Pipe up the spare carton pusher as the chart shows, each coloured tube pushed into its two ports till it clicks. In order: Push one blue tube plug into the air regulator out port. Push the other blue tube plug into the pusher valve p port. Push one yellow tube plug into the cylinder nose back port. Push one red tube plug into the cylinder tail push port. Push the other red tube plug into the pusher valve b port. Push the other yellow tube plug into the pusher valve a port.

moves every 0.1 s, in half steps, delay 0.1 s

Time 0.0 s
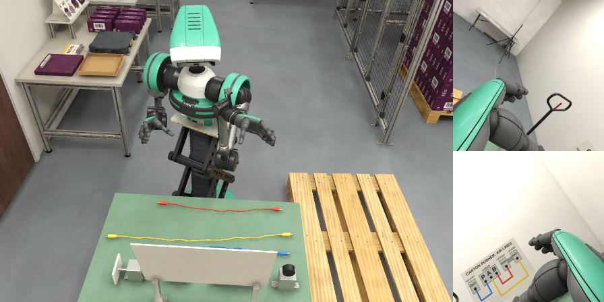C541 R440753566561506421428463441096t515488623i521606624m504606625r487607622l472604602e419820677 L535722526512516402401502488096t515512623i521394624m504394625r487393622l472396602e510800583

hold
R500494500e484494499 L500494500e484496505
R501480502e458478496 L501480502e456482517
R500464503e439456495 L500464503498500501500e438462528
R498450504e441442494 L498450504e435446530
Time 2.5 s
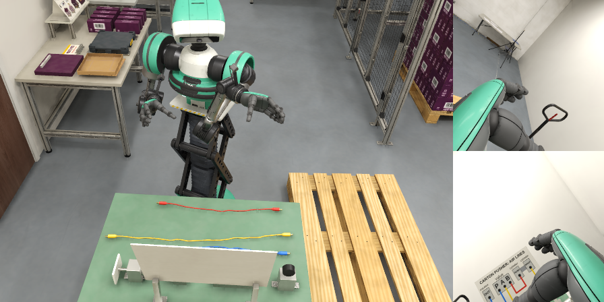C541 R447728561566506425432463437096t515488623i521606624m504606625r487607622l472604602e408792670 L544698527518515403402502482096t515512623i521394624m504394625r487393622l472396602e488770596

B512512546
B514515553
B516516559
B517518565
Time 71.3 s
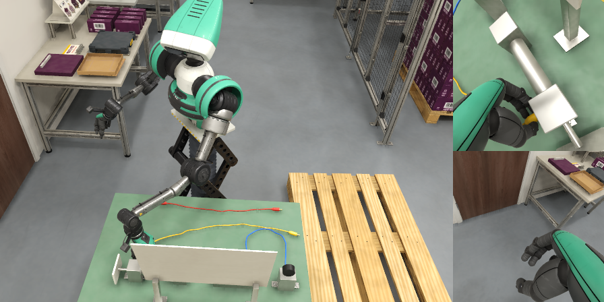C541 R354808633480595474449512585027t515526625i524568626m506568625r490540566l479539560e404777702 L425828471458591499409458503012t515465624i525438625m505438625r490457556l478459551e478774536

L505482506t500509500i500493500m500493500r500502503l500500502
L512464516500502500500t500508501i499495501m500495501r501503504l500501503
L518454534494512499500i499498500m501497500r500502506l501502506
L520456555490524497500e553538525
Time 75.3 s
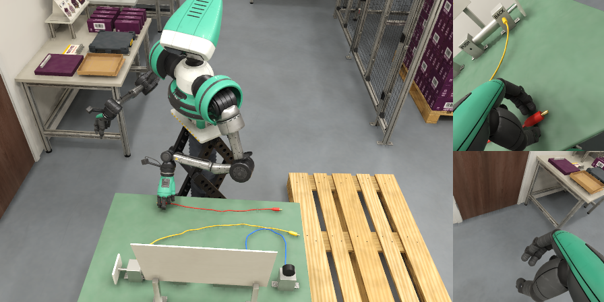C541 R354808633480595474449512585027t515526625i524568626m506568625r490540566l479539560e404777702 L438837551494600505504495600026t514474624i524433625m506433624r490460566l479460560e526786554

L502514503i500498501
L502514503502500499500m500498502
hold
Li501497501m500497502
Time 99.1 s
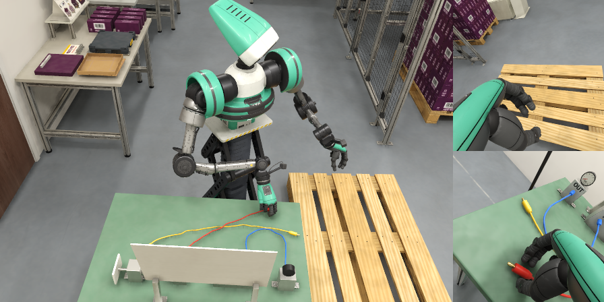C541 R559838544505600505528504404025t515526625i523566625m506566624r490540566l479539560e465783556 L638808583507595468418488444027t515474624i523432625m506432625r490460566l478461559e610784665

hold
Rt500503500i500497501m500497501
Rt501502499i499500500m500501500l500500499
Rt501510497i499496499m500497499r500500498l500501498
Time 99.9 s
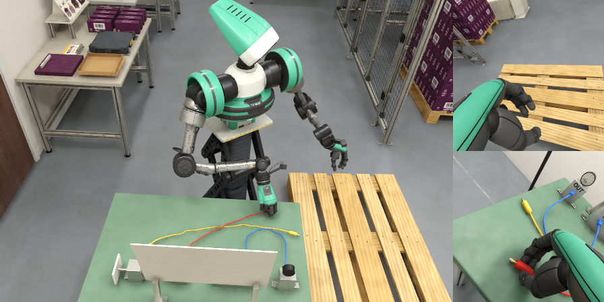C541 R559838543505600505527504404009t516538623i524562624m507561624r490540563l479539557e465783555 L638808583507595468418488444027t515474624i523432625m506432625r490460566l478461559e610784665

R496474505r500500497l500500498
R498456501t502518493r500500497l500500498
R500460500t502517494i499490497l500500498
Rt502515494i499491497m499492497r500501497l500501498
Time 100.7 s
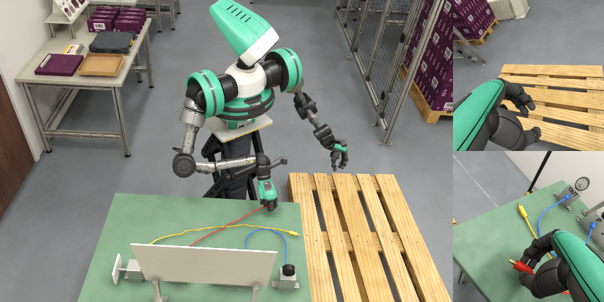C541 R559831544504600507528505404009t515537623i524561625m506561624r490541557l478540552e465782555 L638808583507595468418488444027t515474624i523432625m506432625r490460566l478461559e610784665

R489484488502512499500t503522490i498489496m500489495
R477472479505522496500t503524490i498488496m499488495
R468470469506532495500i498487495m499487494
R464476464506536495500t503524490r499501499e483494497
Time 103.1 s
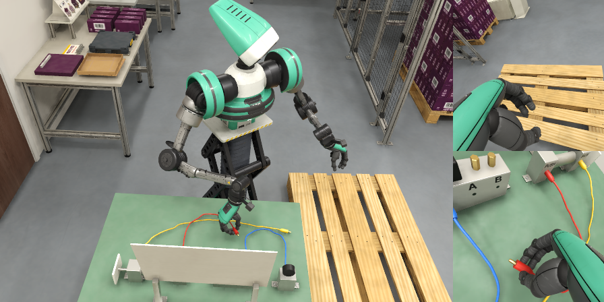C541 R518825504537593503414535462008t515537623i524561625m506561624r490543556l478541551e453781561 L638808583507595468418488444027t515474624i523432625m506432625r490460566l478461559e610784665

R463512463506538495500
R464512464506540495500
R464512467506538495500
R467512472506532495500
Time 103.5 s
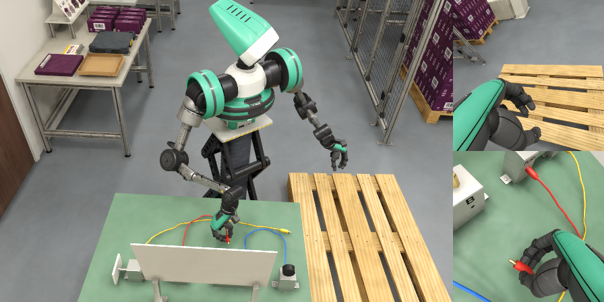C541 R510828496540591496409540492008t515537623i524561625m506561624r490543556l478541551e455782561 L638808583507595468418488444027t515474624i523432625m506432625r490460566l478461559e610784665

R480508483503520498500
hold
hold
hold
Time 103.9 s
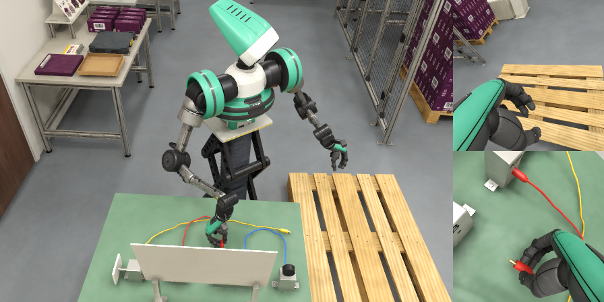C541 R506830493541591493409542504008t515537623i524561625m506561624r490543556l478541551e456783560 L638808583507595468418488444027t515474624i523432625m506432625r490460566l478461559e610784665

hold
hold
R499498478
R498498457502502499500
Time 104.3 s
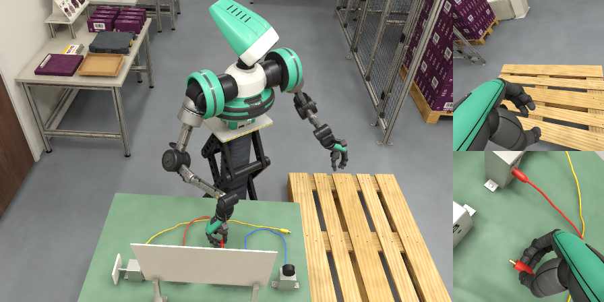C541 R506830492541591493409541504008t515537623i524561625m506561624r490543556l478541551e457782560 L638808583507595468418488444027t515474624i523432625m506432625r490460566l478461559e610784665

R500496438
R500496433
R500496436
R499498444
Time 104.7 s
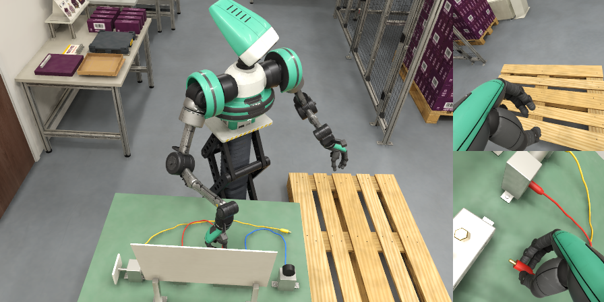C541 R506829479542591494409542505008t515537623i524561625m506561624r490543556l478541551e463780552 L638808583507595468418488444027t515474624i523432625m506432625r490460566l478461559e610784665

R499498454
R498498467e511484475
R499498481
hold
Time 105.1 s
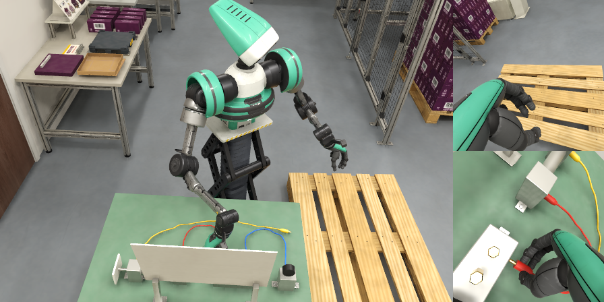C541 R506829471542591493409542505008t515537623i524561625m506561624r490543556l478541551e466777547 L638808583507595468418488444027t515474624i523432625m506432625r490460566l478461559e610784665

hold
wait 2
R500500497
R500500493
R500500493
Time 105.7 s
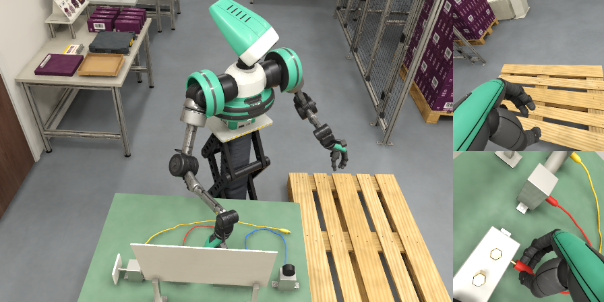C541 R506829471542591493409542505008t515537623i524561625m506561624r490543556l478541551e466776546 L638808583507595468418488444027t515474624i523432625m506432625r490460566l478461559e610784665

R500498493
R498498494
R499498491
R499500491t505524490m499487494
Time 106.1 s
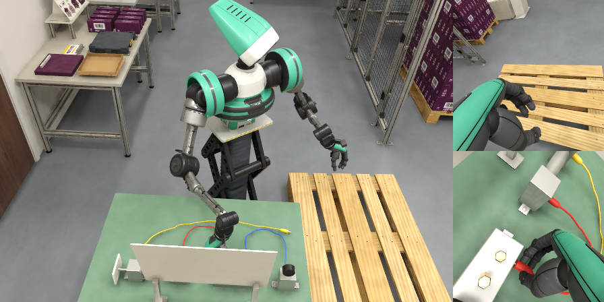C541 R506829470542591493409542505008t515537623i524561625m506561624r490543556l478541551e467776545 L638808583507595468418488444027t515474624i523432625m506432625r490460566l478461559e610784665

hold
hold
hold
R499498491
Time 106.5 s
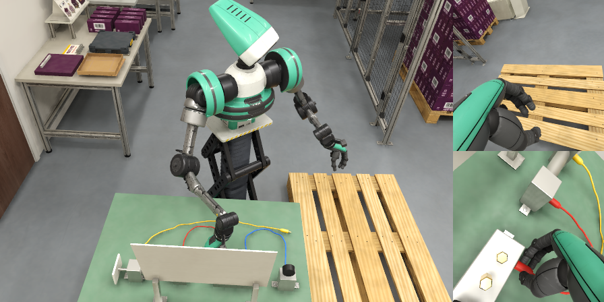C541 R506829469542591494409542505008t515537623i524561624m506560624r490543556l478541551e467776545 L638808583507595468418488444027t515474624i523432625m506432625r490460566l478461559e610784665

R499496488
R498496487
R499498488
R498498487
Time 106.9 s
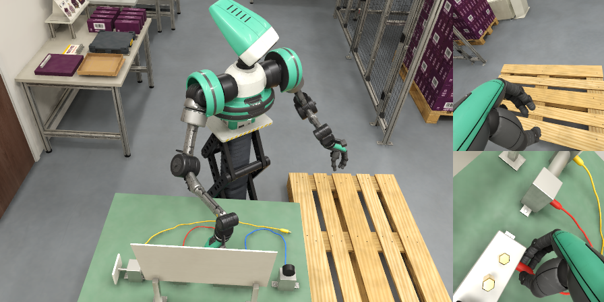C541 R506829469542591494409542505008t515537623i524561624m506560624r490543556l478541551e467775544 L638808583507595468418488444027t515474624i523432625m506432625r490460566l478461559e610784665

R499498486
R499498486
R498498484t507525489
R500498483
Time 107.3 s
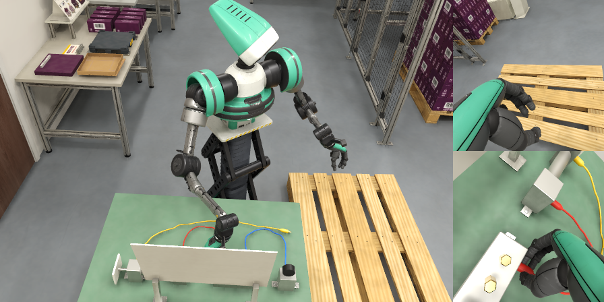C541 R506829468542591494409542505008t514537623i524560624m506560624r490543556l478541551e468775544 L638808583507595468418488444027t515474624i523432625m506432625r490460566l478461559e610784665

R500496483
R500496483
R499498481
R498498484
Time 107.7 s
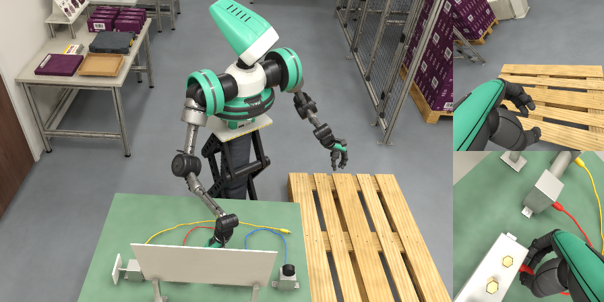C541 R506829467542591494409542505008t514537623i524560624m505560624r490543556l478541551e469775543 L638808583507595468418488444027t515474624i523432625m506432625r490460566l478461559e610784665

R499496486
hold
R498496484
hold
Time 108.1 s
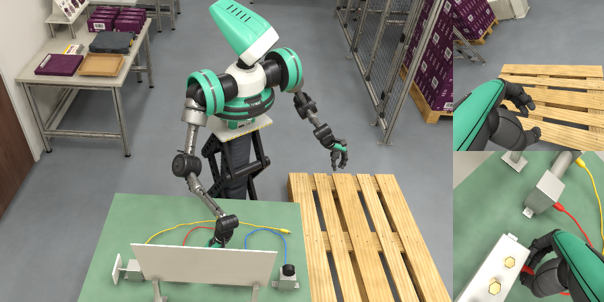C541 R506829467542591494409542506008t514537623i524560624m505560624r490543556l478541551e469774543 L638808583507595468418488444027t515474624i523432625m506432625r490460566l478461559e610784665

R499496481
Rt509525488i498488496
R499496481t505525489m500488495
hold
hold
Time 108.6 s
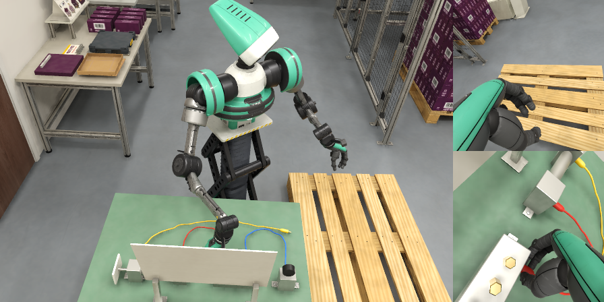C541 R506829466542591494409542506008t512537623i523560625m505561624r490543556l478541551e469774543 L638808583507595468418488444027t515474624i523432625m506432625r490460566l478461559e610784665

R499498491
R500498500
R500498507
R501500512
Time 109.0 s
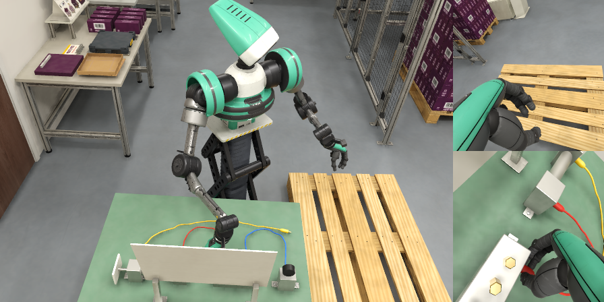C541 R506829467542591493409542505008t513537623i524560625m506561624r490543556l478541551e468775544 L638808583507595468418488444027t515474624i523432625m506432625r490460566l478461559e610784665

R500500510
hold
hold
R500498503t502513495i499494498m500494498
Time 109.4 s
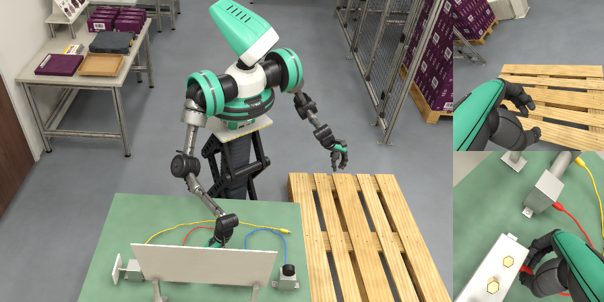C541 R506829467542591493409542505008t514537624i524560625m506560624r490543556l478541551e468775544 L638808582507595469418488444027t515474624i523432625m506432625r490460566l478461559e610784665

R499500498t499500500i500499500m500501500
R499500498t499499500i500501500
Rt500499500i500502500m500502500
Rt500499500i500503500m500502500
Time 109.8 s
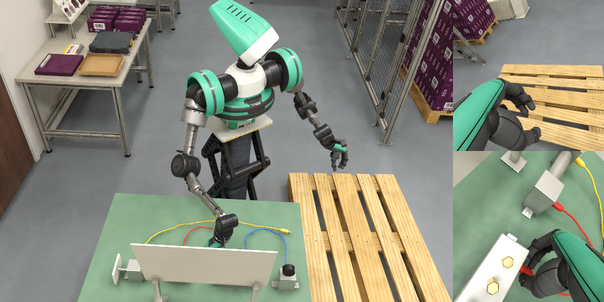C541 R506829467542591493409542505013t514534624i524562625m506562625r490543556l478541551e468775544 L638808583507595468418488444027t515474624i523432625m506432625r490460566l478461559e610784665

R500496500t500498500i500503500m500503500
R498482507t500492500i500505500m500506500r500499504l500499502
R496466515t501492500m500504500l501498505
R509454533497490502500r500498507
R527452547491480504500
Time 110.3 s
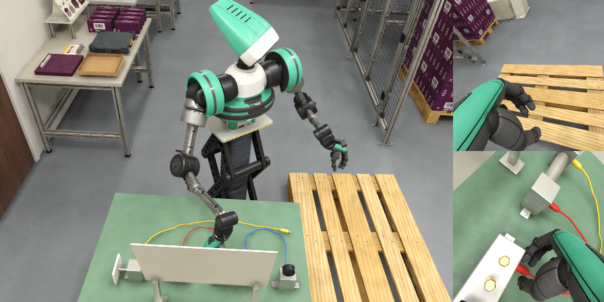C541 R505824469542591493409542505025t514527624i524567625m506567625r490542559l478540555e465776545 L638808583507595468418488444027t515474624i523432625m506432625r490460566l478461559e610784665

R545464554485472506500r500501503l500500502
R556478553483470507500r500500502l500500502
R562488551483468507500m500501501r500500502e491508514
R564492550485466506500r500499503l500500502e493506510
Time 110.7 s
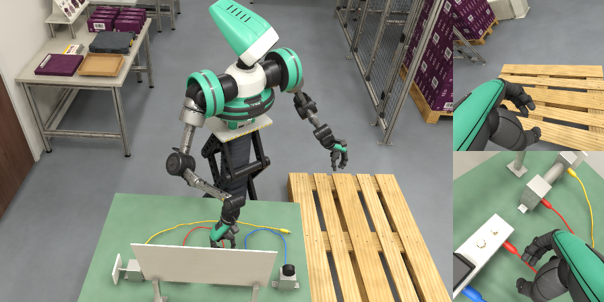C541 R515818479539592491409537483026t515526624i524567625m506567625r490541564l478539558e462778550 L638808583507595468418488444027t515474624i523432625m506432625r490460566l478461559e610784665

R562498551483466507500r500500501e497506510
R565502552483466507500r500499501l501500501e503508510
R564506550483466507500
R564510550483466507500
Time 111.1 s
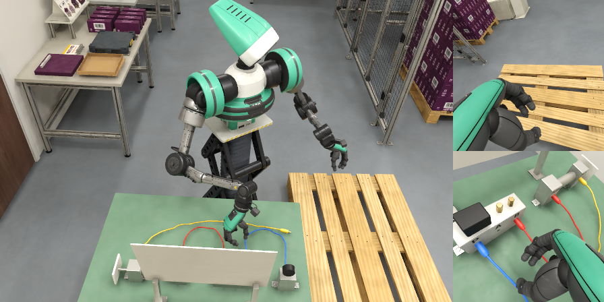C541 R527817489536593489414528458027t515526624i524567625m506568626r490540566l479539559e462779552 L638808583507595468418488444027t515474624i523432625m506432625r490460566l478461559e610784665

R562514551483466507500
R561516550483468507500
R561518550483468507500
R561518550483466507500e514506502
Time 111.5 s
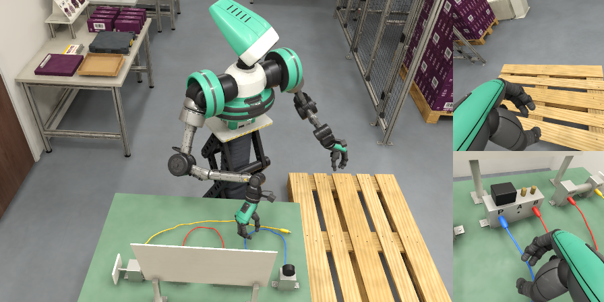C541 R540820499533593485425517436027t515526624i524567625m506568626r490540566l479539559e465782554 L638808583507595468418488444027t515474624i523432625m506432625r490460566l478461559e610784665

R561518550483466507500e516504501
R560518548483466507500e518506501
R561518550482466506500e522508506
R562518551482466506500e524510505
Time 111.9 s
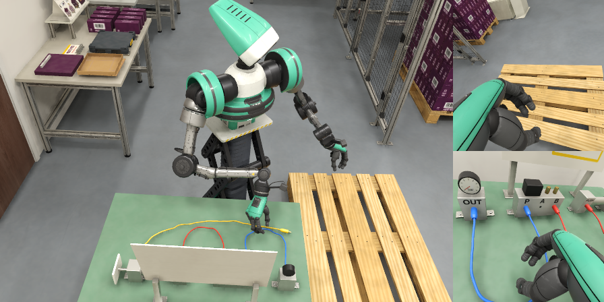C541 R552824509532593482442504419027t515526624i524567625m506568626r490540566l479539559e468783554 L638808583507595468418488444027t515474624i523432625m506432625r490460566l478461559e610784665

R561516550483468507500e526508506
R560518548485468506500e529508506
R551516542485472506500e525504504
R543514535488476504500
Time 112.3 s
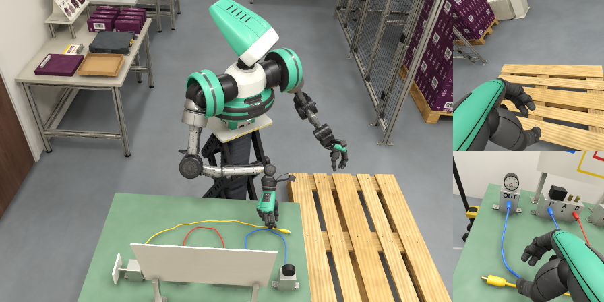C541 R563827518531592478459492409027t515526624i524567625m506568626r490540566l479539559e473784555 L638808583507595468418488444027t515474624i523432625m506432625r490460566l478461559e610784665

R524506520494486502500
hold
R498500501500500500500
hold
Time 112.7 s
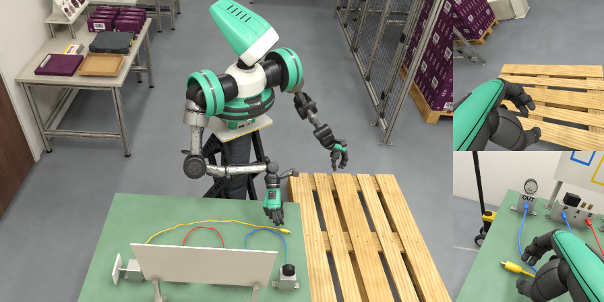C541 R569829522532592477470486406027t515526624i524567625m506568626r490540566l479539559e476785556 L638808583507595468418488444027t515474624i523432625m506432625r490460566l478461559e610784665

R500500500
R504502492506500505500
R510506480515500514500
R514510472521500522500
R518512470525500524500
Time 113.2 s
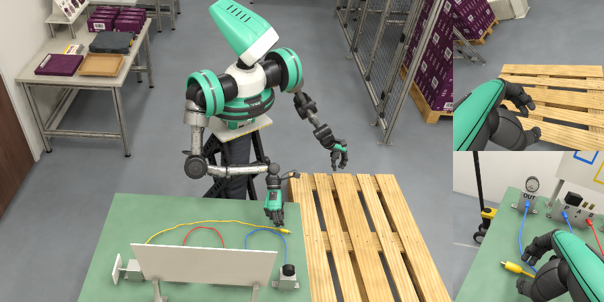C541 R570830520526595483470491405027t515526624i524567625m506568626r490540566l479539559e480784554 L638808583507595468418488444027t515474624i523432625m506432625r490460566l478461559e610784665

R516518474526500526500
R512522479526500526500
R508526487520498520500
R502528493511498512500
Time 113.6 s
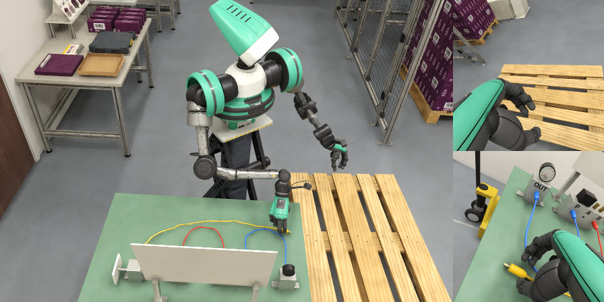C541 R572835516509600500471503404027t515526624i524567625m506568626r490540566l479539559e491782552 L638808583507595468418488444027t515474624i523432625m506432625r490460566l478461559e610784665

R500528497
R499522498
R500516503
R500516503m501501501
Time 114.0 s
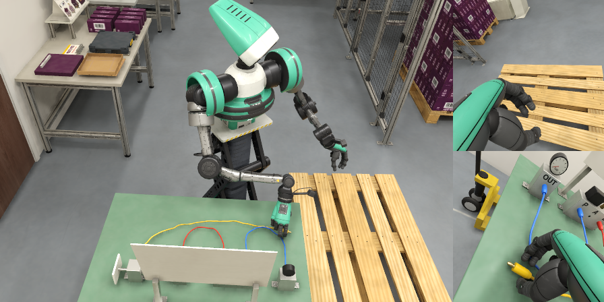C541 R572838515506600503472504404026t515526624i524567625m506567624r490540566l479539559e492782553 L638808583507595468418488444027t515474624i523432625m506432625r490460566l478461559e610784665

hold
Rm501502502
hold
Rt500502501i500499501m501501502
Rt500504501i500497501m500498502
Rt500504500i500496500
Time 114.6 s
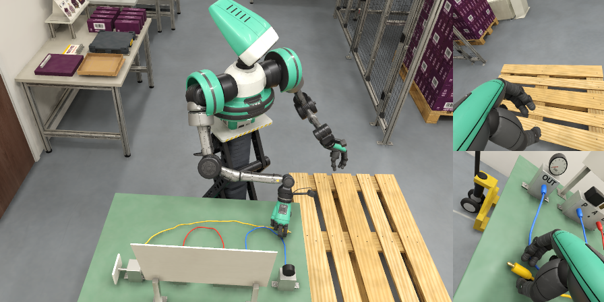C541 R572838515506600502472503404025t515526624i524567625m506566624r490540566l479539559e492782553 L638808583507595468418488444027t515474624i523432625m506432625r490460566l478461559e610784665

Rt500506500i500494500m500497501
Rt500503499i500498499m500501500
Rt501508498i499497499m500498499r500500499l500500499
Rt501515495i499493498m500493498r500500497l500500498
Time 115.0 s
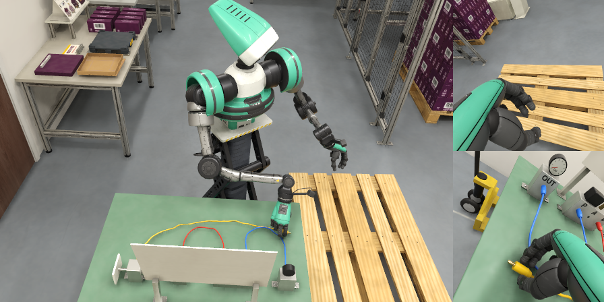C541 R572838515506600502472503404017t515532624i524562625m506565624r490540566l479539559e492782553 L638808583507595468418488444027t515474624i523432625m506432625r490460566l478461559e610784665

Rt502522492i498489497m500489497l500500497
R502512506t502520492m500489497r500500497
R502498506r500500497l501501498e496498495
R500484507l501501498e496496491
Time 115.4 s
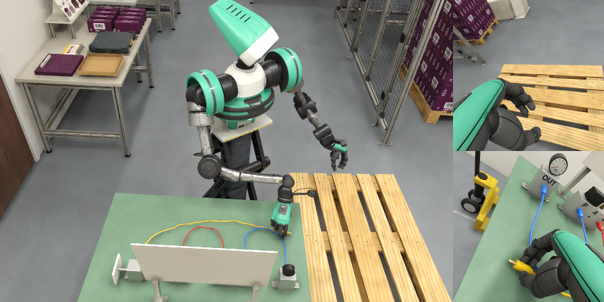C541 R572838515506600502472504404009t515538623i523562625m506562624r490540563l479539556e492782553 L638808583507595468418488444027t515474624i523432625m506432625r490460566l478461559e610784665

R500466503i498489496r500500497l501501498
R500456500t502517493l500500498
R500468500t502515495i499490497m500492498r500501497l500500498
Rt502514495i499491497m500493498l500500498
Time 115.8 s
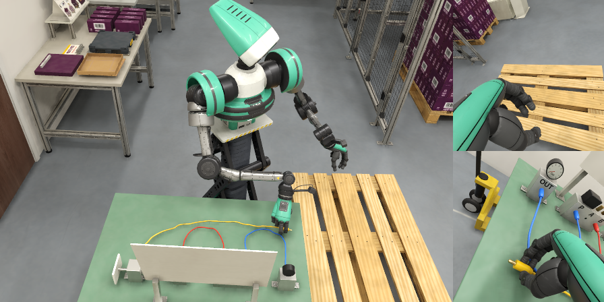C541 R572833516506600503472505404009t515538623i523561625m506562624r490540560l479540554e491781551 L639808583507595468418488444027t515474624i523432625m506432625r490460566l478461559e610784665

R500498500t502513496i499492498m500494498r500501498l500501498
Rt502511496i499494498m499495498r500501498
Rt501509497i499495499m499497499l500501499
R492490496502506499500t502515494i499492497m499494497r500502499
